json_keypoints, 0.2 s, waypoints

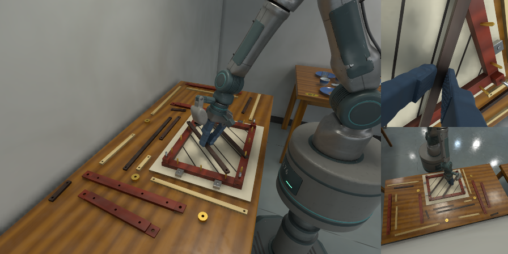R 495 -77 72, 31 12 -94, 88 34 34, 14. Base. Camera 577 563 576, -4 -83 -56, -100 4 2
{"arm": {"points": [457.2, -92.2, 185.1, 479.9, -83.0, 66.4, 509.5, -71.4, 77.7]}, "base": [0.0, 0.0, 0.000]}

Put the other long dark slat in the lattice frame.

{"arm": {"points": [456.9, -92.3, 179.4, 481.9, -82.3, 61.6, 507.0, -72.5, 71.2]}, "base": [0.1, 0.0, 0.000]}
